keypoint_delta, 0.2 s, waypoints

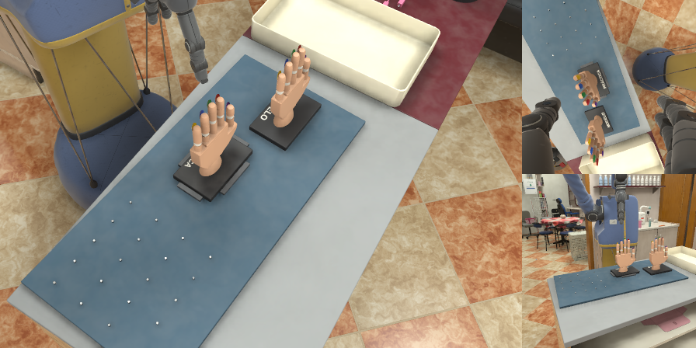R -111 741 733, 1 100 -1, -52 1 86, 152, tips 0 -89 177, 15 86 179, -15 88 179. Camera 1101, 5 85 52, 100 -6 0

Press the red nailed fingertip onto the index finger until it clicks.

R494496503499501501499499501t500498499i500504500m500503500
